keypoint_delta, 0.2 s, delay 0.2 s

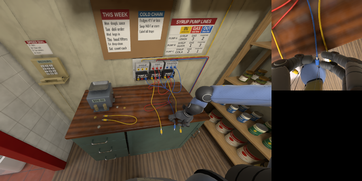R 323 678 390, -8 98 21, 94 14 -30, 21, tips 0 -22 158, 15 21 160, -15 21 160. Base. Camera 1601, 0 65 76, 100 1 0

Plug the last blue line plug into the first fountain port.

R496513483507497513500495520t500499500i500500500m500500500 B500500500
